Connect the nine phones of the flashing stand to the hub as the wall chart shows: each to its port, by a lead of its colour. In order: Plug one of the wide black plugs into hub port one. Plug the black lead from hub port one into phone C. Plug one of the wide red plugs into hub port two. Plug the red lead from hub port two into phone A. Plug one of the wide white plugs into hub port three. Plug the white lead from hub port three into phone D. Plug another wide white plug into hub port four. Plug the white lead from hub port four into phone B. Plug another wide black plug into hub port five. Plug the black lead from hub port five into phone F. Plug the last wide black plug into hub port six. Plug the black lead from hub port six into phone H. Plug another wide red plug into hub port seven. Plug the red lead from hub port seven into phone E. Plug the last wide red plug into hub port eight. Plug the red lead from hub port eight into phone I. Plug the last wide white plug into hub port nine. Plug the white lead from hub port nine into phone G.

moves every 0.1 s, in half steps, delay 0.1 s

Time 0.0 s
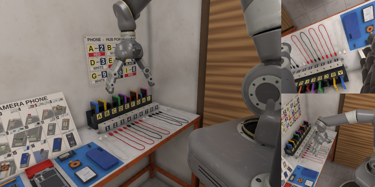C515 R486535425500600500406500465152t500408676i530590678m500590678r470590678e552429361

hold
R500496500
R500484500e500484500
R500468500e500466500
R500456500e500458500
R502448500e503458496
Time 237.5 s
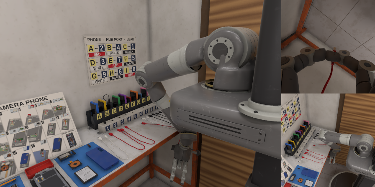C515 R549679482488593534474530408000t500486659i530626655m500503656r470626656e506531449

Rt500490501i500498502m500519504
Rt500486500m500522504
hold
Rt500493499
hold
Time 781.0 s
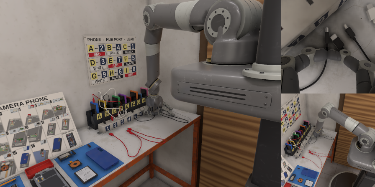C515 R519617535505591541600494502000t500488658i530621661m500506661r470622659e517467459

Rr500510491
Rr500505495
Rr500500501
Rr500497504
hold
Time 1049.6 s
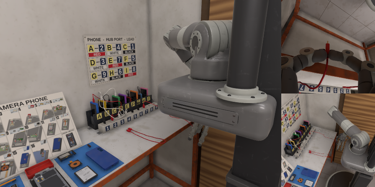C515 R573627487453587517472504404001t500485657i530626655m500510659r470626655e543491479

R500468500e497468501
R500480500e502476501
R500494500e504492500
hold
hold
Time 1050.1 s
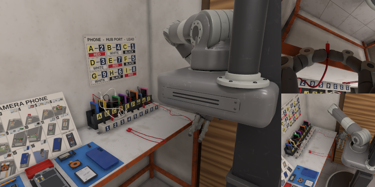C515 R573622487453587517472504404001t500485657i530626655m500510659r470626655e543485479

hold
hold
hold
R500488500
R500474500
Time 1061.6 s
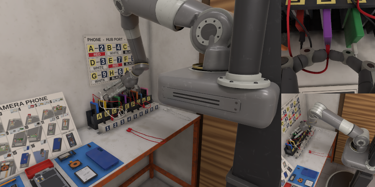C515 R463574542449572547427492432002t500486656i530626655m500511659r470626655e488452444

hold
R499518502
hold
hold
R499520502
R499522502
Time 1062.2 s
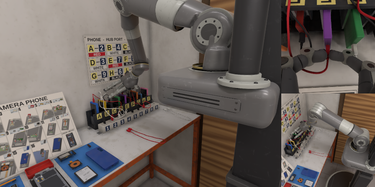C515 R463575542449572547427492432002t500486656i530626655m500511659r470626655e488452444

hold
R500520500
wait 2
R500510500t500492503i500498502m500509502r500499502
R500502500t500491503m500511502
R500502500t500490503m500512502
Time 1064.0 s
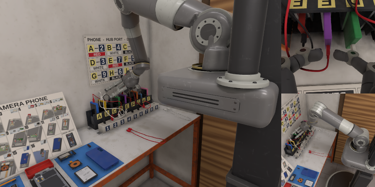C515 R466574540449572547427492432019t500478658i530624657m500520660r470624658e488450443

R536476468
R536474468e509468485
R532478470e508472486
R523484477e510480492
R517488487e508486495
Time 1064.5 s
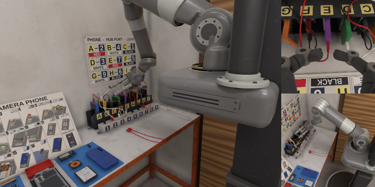C515 R474567531449572547427492432019t500478658i530624657m500520660r470624658e491442439

R509496493e504494498
Re502500501
R500500500
hold
Rt500496500m500504500
R504494498
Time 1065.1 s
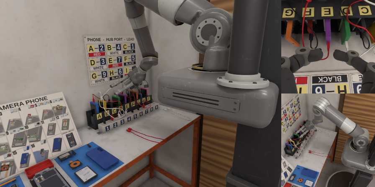C515 R476566530449572547427492432019t500478658i530624657m500520660r470624658e492440438

R507488492
R514478485
R520470479
R525468471497502498500
R526474460491504495500
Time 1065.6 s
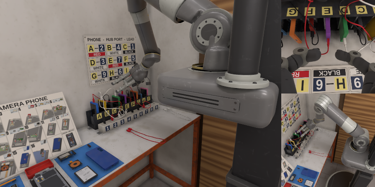C515 R480561526449572547427492432027t500474658i530624657m500524660r470624658e494435436

R525486447488508493500e503464460
R522500436486512489500
R518514427480514486500
R517524421477518484500
R517528421478520482500
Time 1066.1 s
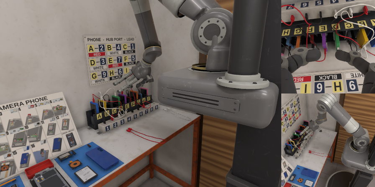C515 R487560509461583540419490442027t500474658i530624657m500524660r470624658e495425425

R518528420479518480500e492482458
R516528419479518480500e493486461
R517528421479520480500e495488466
R515524432483518482500
R512520444486514485500
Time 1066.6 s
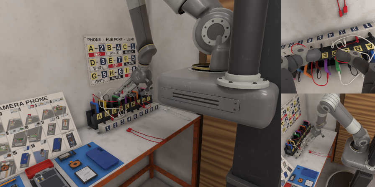C515 R492567487482594529409495459027t500474658i530624657m500524660r470624658e494420414

R510516460489510487500
R506510475493508491500
R503506488
hold
hold
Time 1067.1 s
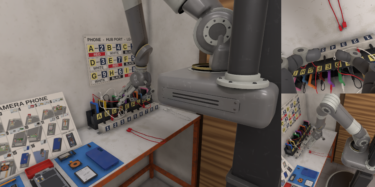C515 R494570479492597524406500466027t500474658i530624657m500524660r470624658e492420410

hold
R498500499499504502500
R498500496498508503500
R496500495499514506500
R494500494498520511500
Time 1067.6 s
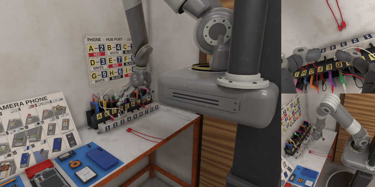C515 R494570478491597523405498470027t500474658i530624657m500524660r470624658e492420410

R492500493499526513500
R493498491498530515500
R492498490496532514500
R491500492496532514500
R492500493498530515500
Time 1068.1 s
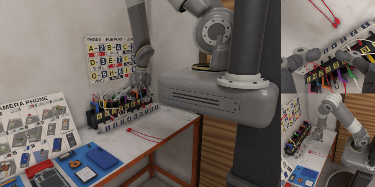C515 R491570476485596525401486498027t500474658i530624657m500524660r470624658e495418411

R492498493497530517500
R494498494495532516500
R496498495496532514500e504496500
R496498495496530514500
R496498495495530513500
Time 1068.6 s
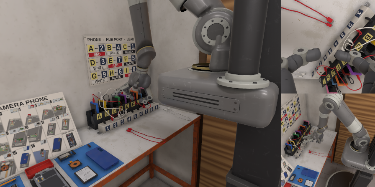C515 R489570474480594527408472529027t500474658i530624657m500524660r470624658e497416412

R497498498495532513500
R497498498496532514500
R496498495496530514500
R498498496496530514500e501498498
R501498498495532513500
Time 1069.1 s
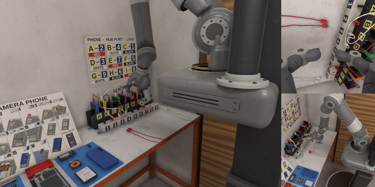C515 R488569473476592530426463556027t500474658i530624657m500524660r470624658e500415413

R500498500494534513500
R500498500496534511500
R503498499496532511500
R503498499495532513500
R503498499495534513500e499500497
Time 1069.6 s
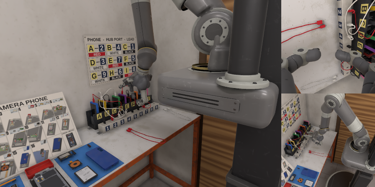C515 R488569473475591533453459578027t500474658i530624657m500524660r470624658e501414414

R503498499494534513500
R503500499496532511500
R504500500496532511500
R505500499496534511500
R505500499496534511500
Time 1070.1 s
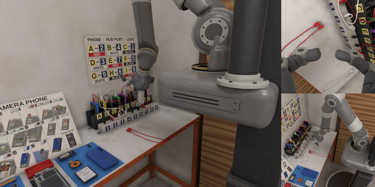C515 R490569474476590537487459590027t500474658i530624657m500524660r470624658e502414414

R505500499495532513500
R507500500495532513500
R509502501496534511500
R508502498496534511500
R508502498494532510500
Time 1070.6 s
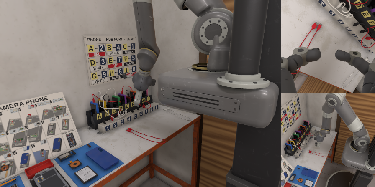C515 R492569473478589540522464591027t500474658i530624657m500524660r470624658e503414414

R510502499495532509500
R510504499495534509500
R509504496496534511500
R509502496496534511500
R512504496495532509500
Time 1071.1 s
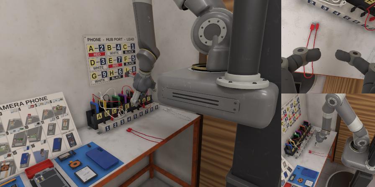C515 R494570473483589542554473580027t500474658i530624657m500524660r470624658e503413415

R512504496495532509500e495502497
R511504493495534509500e495502497
R511504493495534509500e498500499
R513506494495534509500e500502500
R511506493495532509500e497502501
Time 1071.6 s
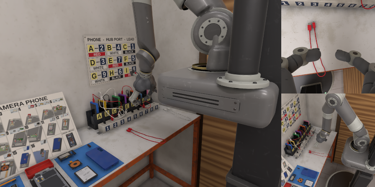C515 R498571471489590542579483558027t500474658i530624657m500524660r470624658e503413415

R506512494495528509500e490508505
R497522498498524508500e479518511
R484536504498518503500e466532517
R475544506499512502500
R481530505
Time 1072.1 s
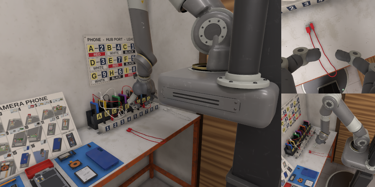C515 R497578471493591541592490538027t500474658i530624657m500524660r470624658e499418417

hold
hold
hold
R479530508
R460560513
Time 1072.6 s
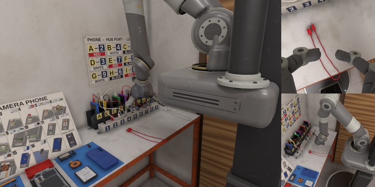C515 R494581471493591541592490537027t500474658i530624657m500524660r470624658e495421419

R451572515
R452570513
R458566515
R463562515
R470554515
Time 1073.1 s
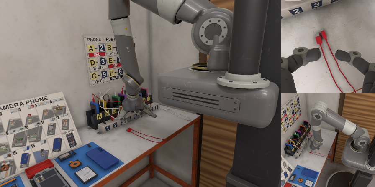C515 R482600476494591541592490537027t500474658i530624657m500524660r470624658e481439425

R478544513
R488528509e487530506
R493516508e493518503
R498508503e498508503
Re499502502
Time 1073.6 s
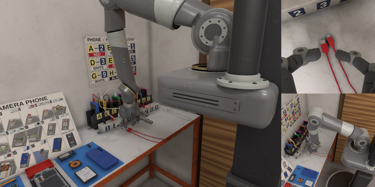C515 R477610478493591541592490537027t500474658i530624657m500524660r470624658e476450427

hold
hold
R500506500
R499510502
R499518502
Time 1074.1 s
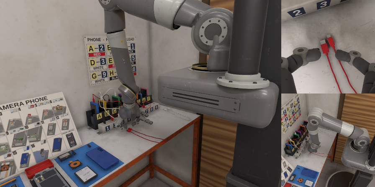C515 R477610478493591541592490537027t500474658i530624657m500524660r470624658e476451428

R501522503
R502522501
R500520500
R498516499
R500510500
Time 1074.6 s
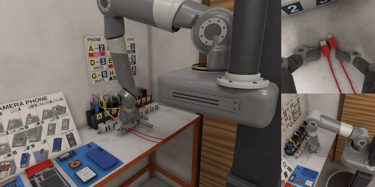C515 R477616479493591541592490537027t500474658i530624657m500524660r470624658e475456430

hold
hold
hold
Rt500506501m500495500
hold
Rm500495500
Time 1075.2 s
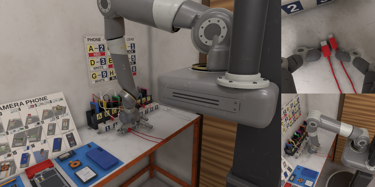C515 R477617479493591541592490538025t500475657i530624657m500524660r470624658e475457430

Rt500504500m500495500
Rm500495500
Rt500498500m500495500
Rt500497500m500498499
Rt500504498i500497502m500491496r500499500
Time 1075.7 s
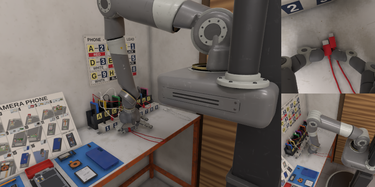C515 R477617479493591541592490537013t500480658i530624657m500517661r470624658e475457430

Rt500506497i500493506m500490494r500496503
Rt500506498i500493506m500491496r500495504
Rt500506498i500493505r500498502
R500502500i500493505m500491496r500499500
Rt500507497i500494504m500490495
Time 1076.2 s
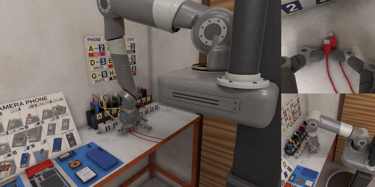C515 R477617479493591541592490537009t500481657i530617663m500513659r470616664e474458430

Rt500508497i500494504m500489495r500499501
hold
Rt500508496i500512491m500488494r500509493
Ri500512491r500511491
Ri500512491r500511490
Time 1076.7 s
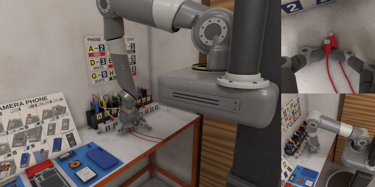C515 R477617479494591542592489537009t500481658i530612667m500513660r470617664e474458429

Ri500507494r500503497
Rr500496504
Ri500503497r500496504
Rr500496504
hold
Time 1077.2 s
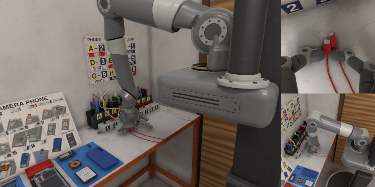C515 R477617479493591541592490537009t500481658i530625656m500513659r470622659e474457430

hold
hold
R500496500
R500488500
R500476500
R500470500
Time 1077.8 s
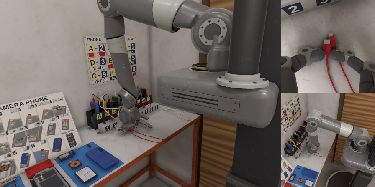C515 R477615479493591541592490537009t500481658i530626655m500513660r470620661e475456430

R500464500
R502464501
R502476501
hold
hold
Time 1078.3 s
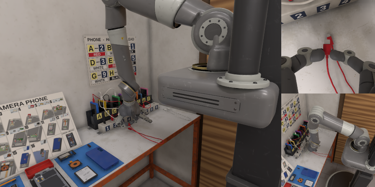C515 R477607479493591541592490537009t500481658i530626655m500513660r470620661e477448427

hold
R501494498498496499500
R501486498499492497500
R502474497499484495500
R503464495498478492500
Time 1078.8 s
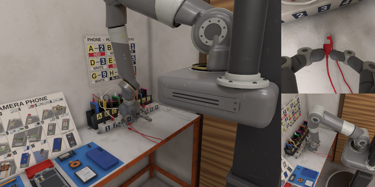C515 R477605478493591541590489542009t500481658i530626655m500513660r470620661e478447427

R504456493496474491500
R505450491496468488500
R505446491496466488500
R505448491496468491500
R504448493496468491500
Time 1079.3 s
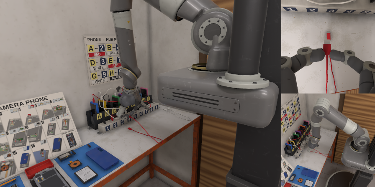C515 R479591476491593535573482566008t500481658i530626655m500513660r470620661e486434424

R504448493497466489500
R502450497499466490500
R502452497498468492500
R501452498496468491500
R502452501498466492500
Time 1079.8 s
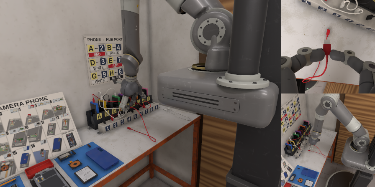C515 R479577474488595530546478586008t500481658i530626655m500513660r470620661e498420421

R500452500498466492500
R501452498498468492500
R500452500500468493500
R502452501500466493500
R502452501500466493500e572474508
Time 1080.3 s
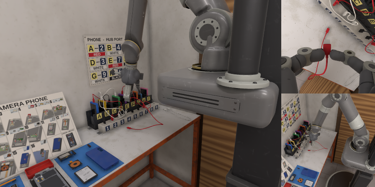C515 R480563474487596526513476596008t500481658i530626655m500513660r470620661e513410420

R503452502500466493500
R505452503500466493500
R503452502500466493500
R502454501500466493500
R502454501501466494500
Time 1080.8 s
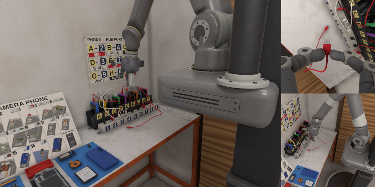C515 R481550475486596522479475594008t500481658i530626655m500513660r470620661e532403420

R503454502501466494500
R503454502501466494500
R503454502501466494500
R505456503502464492500
R505456503502464492500
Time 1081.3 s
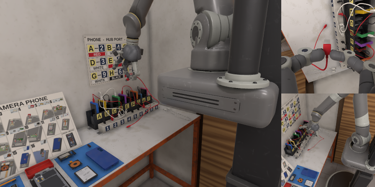C515 R482537475485597520447475581008t500481658i530626655m500513660r470620661e542400414

R505454503501466494500
R507456504501466494500
R507456504504464493500
R506456501504464493500
R506458501504466493500
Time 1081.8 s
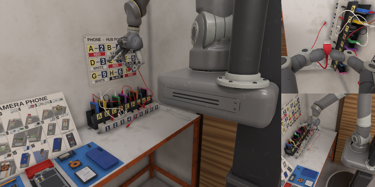C515 R483524476485597518421477557008t500481658i530626655m500513660r470620661e547397406

R508460502504466493500
R508460502502466492500
R506460501502466492500
R506460501504466493500
R508460502504466493500
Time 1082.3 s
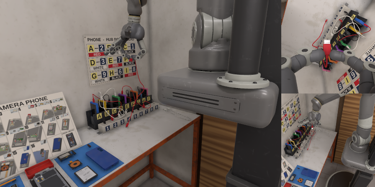C515 R485513476485598516405481526008t500481658i530626655m500513660r470620661e547395398

R509462501504466493500
R508464502504466493500
R506464501504466493500
R504466500504466493500
R503468502505468491500
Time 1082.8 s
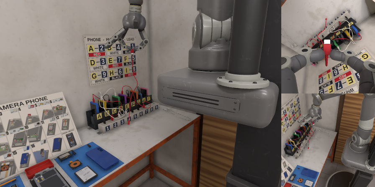C515 R487502476486598516401487492008t500481658i530626655m500513660r470620661e547394390

R503470502505468491500
R502472501502466492500
R502472501502466492500
R502474501504470493500
R502484501503482495500
